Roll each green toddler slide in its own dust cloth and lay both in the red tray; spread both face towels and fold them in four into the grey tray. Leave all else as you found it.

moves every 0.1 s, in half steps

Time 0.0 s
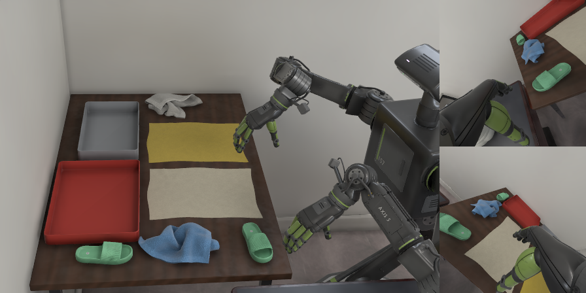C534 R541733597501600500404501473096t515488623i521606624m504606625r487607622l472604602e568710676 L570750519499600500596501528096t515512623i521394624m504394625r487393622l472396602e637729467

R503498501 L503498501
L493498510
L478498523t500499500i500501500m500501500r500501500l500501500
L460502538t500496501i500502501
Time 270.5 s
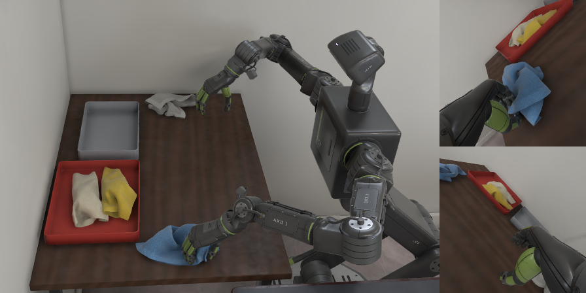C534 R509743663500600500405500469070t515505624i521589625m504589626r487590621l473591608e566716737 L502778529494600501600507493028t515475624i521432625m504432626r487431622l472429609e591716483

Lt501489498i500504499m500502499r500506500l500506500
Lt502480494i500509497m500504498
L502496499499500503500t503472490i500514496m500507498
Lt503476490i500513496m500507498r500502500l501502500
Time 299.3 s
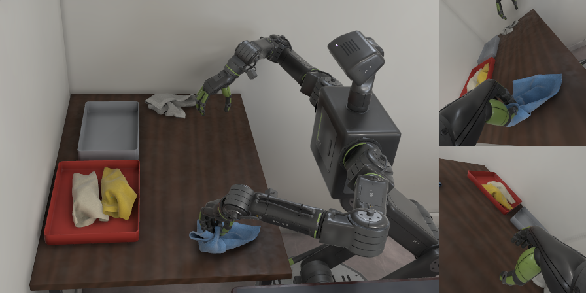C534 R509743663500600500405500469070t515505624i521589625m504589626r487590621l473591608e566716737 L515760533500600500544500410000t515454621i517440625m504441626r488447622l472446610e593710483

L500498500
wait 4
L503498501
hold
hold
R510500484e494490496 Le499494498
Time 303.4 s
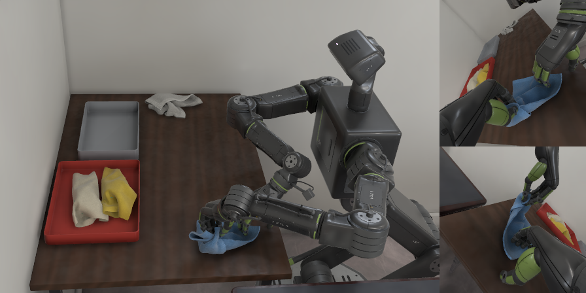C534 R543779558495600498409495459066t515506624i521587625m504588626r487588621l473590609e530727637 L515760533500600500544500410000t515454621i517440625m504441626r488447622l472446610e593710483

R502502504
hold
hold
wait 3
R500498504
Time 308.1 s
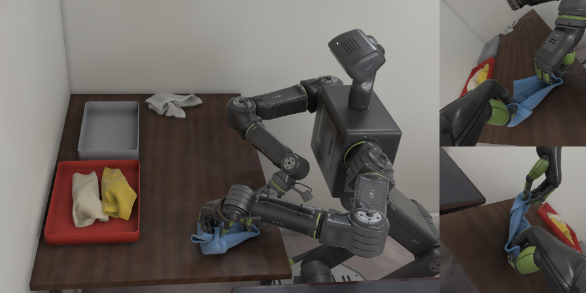C534 R541780558495600498409495459000t516546619i521561623m504561623r487562621l472564609e530728637 L515760533500600500544500410000t515454621i517440625m504441626r488447622l472446610e592709483

Rt503517491i500486495m500496499r500498500l500498500
R501498502t503518491m500495499r500498500
Rt503518491i499485495r500498500l500498500
R501498502
Rt503519490i499484494m500495498r500498500l500498500
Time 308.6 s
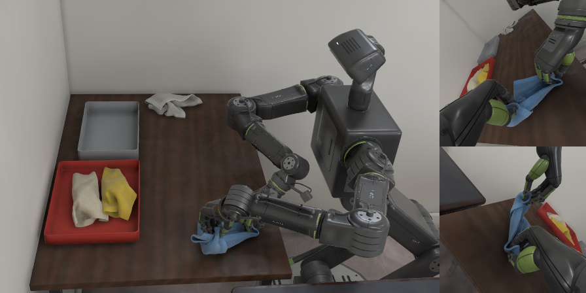C534 R541780558495600498409495459000t516548620i521561624m504559623r487558621l472560609e530728637 L515760533500600500544500410000t515454621i517440625m504441626r488447622l472446610e592709483

R501498502i500483494m500494498
hold
R501498502r500499500l500499500
Rt503520489i498483494r500498500
Rm500494498l500499500
hold
Rt503522489i498483493m500494498r500499500l501499500
Rm501494498l501499500
Rt503522488i499482493r500499500l500498500
Rm501493497
Rt503522488r500499500
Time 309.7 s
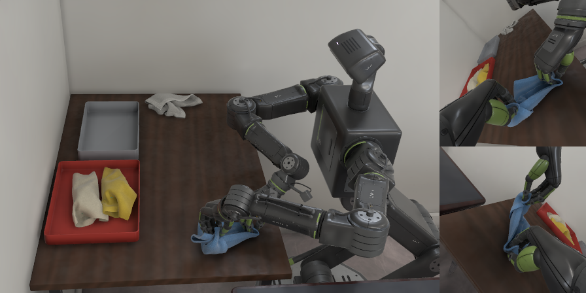C534 R541780558495600498409495459000t516548621i522560625m504558624r487555621l472557609e530728637 L515760533500600500544500410000t515454621i517440625m504441626r488447622l472446610e592709483

L501496502500498500500
R499490507500498500500 L502492504500496500500
R496478515m500492497 L502484508500494500500
R493464528500496500500i498481492 L501474513500490500500
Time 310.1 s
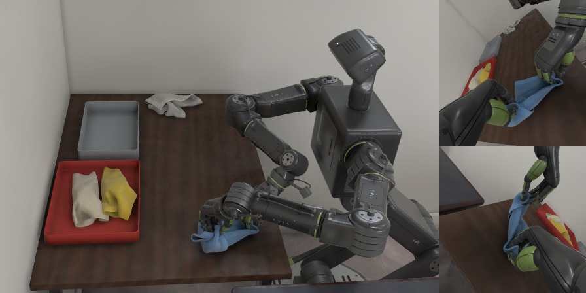C534 R540777560495600498409495458000t517548621i522560625m504558624r487555622l472556609e529727639 L515758533500600500547500412000t515454621i517440625m504441626r488447622l472446610e593709483

R488454536500496500500r500499500 L500468515500486500500
R484450538500496500500 L499464518500484500500
R484450538502494499500t503523487 L500464520500484500500
R484450538501494497500e491448544 L500466520500484500500e503482503
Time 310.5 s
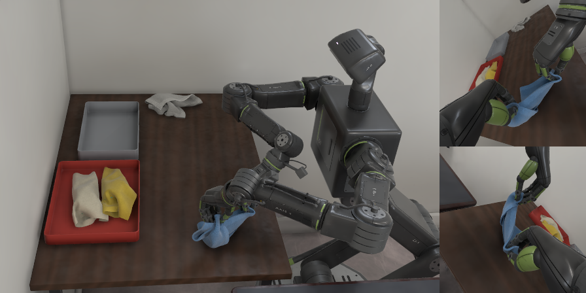C534 R537768567496600498411495455000t517548621i523560625m504558624r487554622l472556609e526721648 L515752537500600500556500417000t515454621i517440625m504441626r488447622l472446610e593707483

R483450539501494497500e493448547 L500466520500484500500e502482504
R483450539l500499500 L498466521500486500500e500482504
R483450539500498500500 L498466521500486500500
R481452540500498500500 L499466522500486500500
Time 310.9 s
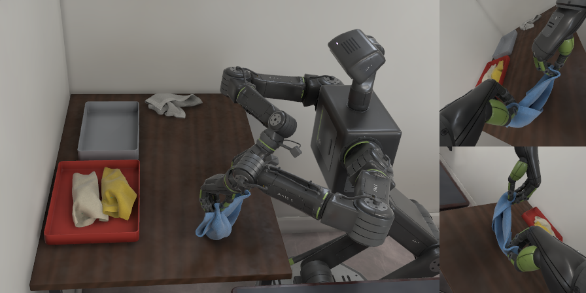C534 R533757575497600498412496452000t517548621i523560625m504558624r487554622l472555609e525712658 L514745541500600500565500424000t515454621i517440625m504441626r488447622l472446610e593703484

R480452538502496499500 L500466524500486500500
R478452539 L500468524498486501500
R476452539500498500500 L498468525498486501500
R478454539500498500500 L499468527500486500500
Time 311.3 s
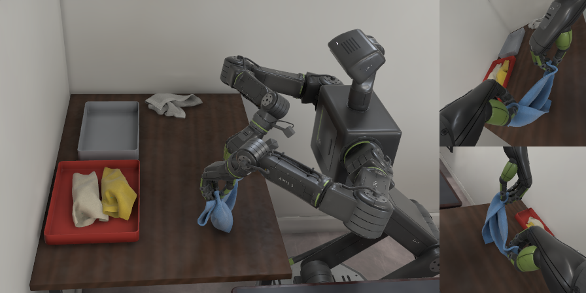C534 R527746584497600499413497450000t517548621i523560625m504558624r487554622l472555609e525708669 L513737546500600500574500432000t515454621i517440625m504441626r488447622l472446610e592698486

R478454539502498499500 L499468527500486500500
R475454538502498499500 L499468527500486500500
R474454538500496500500 L498466529500486500500
R474454538499498498500 L499466531500486500500e492466517
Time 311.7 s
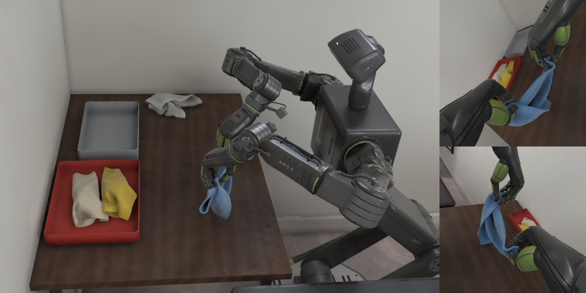C534 R521736592498600499415498448000t517548621i523560625m504557624r487554622l472555609e527704678 L513731552500600500581500441000t515454621i517440625m504441626r488447622l472446610e590693489

R476454539 L498466529500484500500
R475454538502500499500 L498466529500484500500
R473454537 L499468531500484500500
R472456539 L499466531498484501500
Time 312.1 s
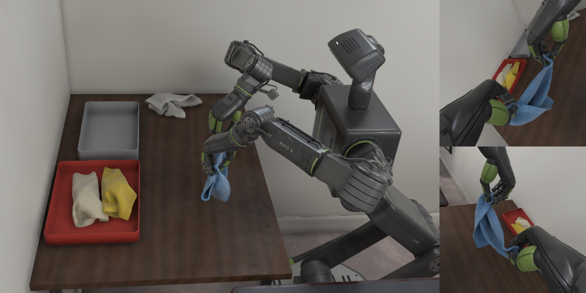C534 R515727600499600500415499448000t517548621i523560625m504557624r487554622l472555609e529701685 L512724558500600501587500451000t515454621i517440625m504441626r488447622l472446610e588686493

R470456540 L498466534498484501500
R469456538 L499466536500484500500
R471458538502500499500 L498466534500484500500
R477466531 L498470529500488500500e494466529
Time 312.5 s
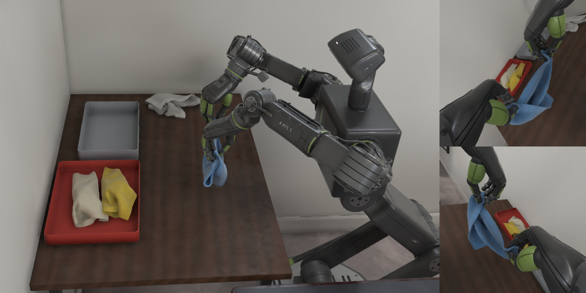C534 R509719607499600500415499448000t517548621i523560625m504557624r487554622l472555609e531699691 L511718565500600500592500460000t515454621i517440625m504441626r488447622l472446610e585679499

R482472524 L499478522500490500500
R491484513 L501488513
R498492505
hold
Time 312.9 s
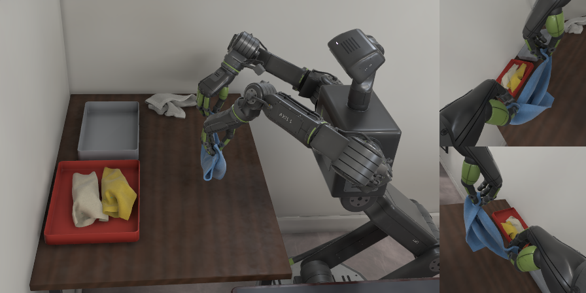C534 R506715610499600500415500448000t517548621i523560625m504557624r487554622l472555609e532698692 L511715568500600500593500465000t515454621i517440625m504441626r488447622l472446610e585675502

hold
hold
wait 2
R503500501
hold
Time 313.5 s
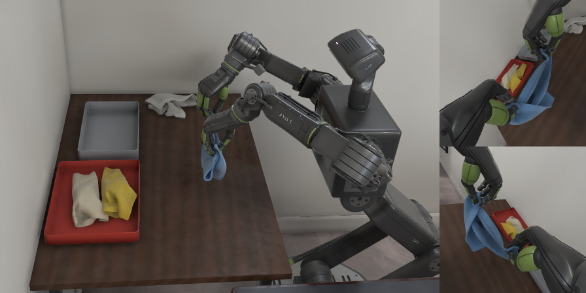C534 R507715610499600500415500448000t517548621i523560625m504557624r487554622l472555609e532698692 L511715568500600500593500464000t515454621i517440625m504441626r488447622l472446610e585675502

hold
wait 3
R503496503 L503494501
R503494503 L503492501t503483491i503516494m501509496r500499500l500498500
R503490501 L503490501t501499499i503507498m500503498r500495500l500494500
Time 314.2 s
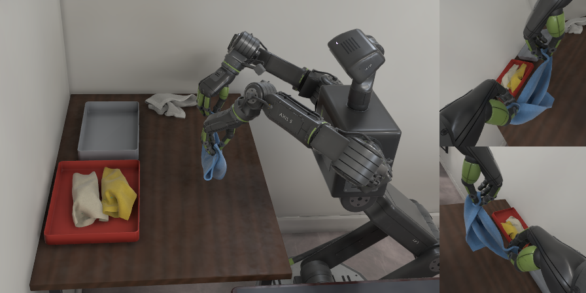C534 R507715610499600500415500448000t517548621i523560625m504557624r487554622l472555609e532698693 L511714568500600500593500464000t516454621i519441626m504441626r488446622l472445609e585675502

R503488501 L501490502t500513503i503498500m500497499r500492499l500493500
R503488501 L501490502t498518503i501493500m500493499r500488500l500490500
R501488502 L503492501t498517503i501494500m500495500r500493500
R501486502 L503494501t499513501i500491500m500492500r500491500l501492500
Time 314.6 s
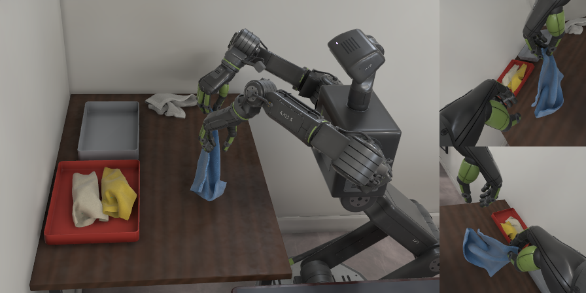C534 R507713610499600500415500448000t517548621i523560625m504557624r487554622l472555609e532697692 L511713567500600500593500464022t515472625i521435625m504435625r488435622l472434610e585675502

R503484501 Lt500505500i500496500m500496500r500496500l500494500
R503484501 L503496501500502500500t500506500i500493500m500492500r500492500l500491500
R503484501500502500500 L502496499500504500500t500503500i500496500m500496500r500496500l500495500
R503484501499504498500 L504498494500506500500t500508500i500492500m500492500r500492500l500492500
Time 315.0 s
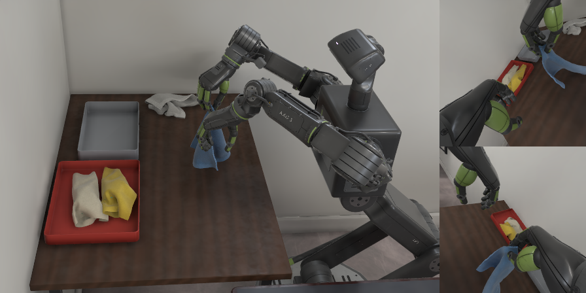C534 R507710610499600500414500449000t517548621i523560625m504557624r487554622l472555609e533695691 L511713567500600500593500463035t515478625i521428625m504428625r488428622l472426610e585675502

R503482501500506500500 L507500486500508500500t500504500i500496500m500496500r500496500l500496500
R503482501500506500500 L507502477500510500500t500508500i500492500m500492500r500492500l500492500
R503480501500506500500 L508504470500510500500t500504500i500496500m500496500r500496500l500496500
R503480501500506500500 L509506467500508500500t500509500i500492500m500492500r500492500l501494500
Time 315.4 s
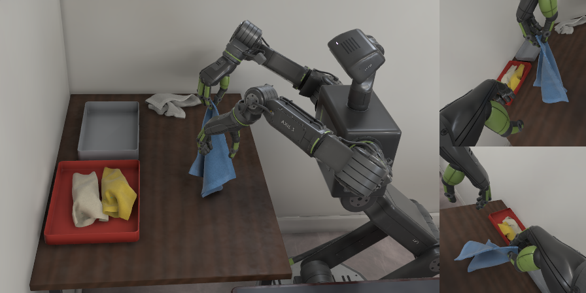C534 R507706610500600500412500453000t517548621i523560625m504557624r487554622l472555609e533693690 L512714561500600500590500456051t515486625i521420625m504420625r488420622l472418610e587679498

R503480501500506500500 L511506466500508500500t500505500i500496500m500496500r500496500l500496499
R501482502 L509506472500508500500t500507500i500494500m500494500r500493500l500494499
R501488502498502501500 L508504479500506500500
R502494504 L504500489l500497500e509502496
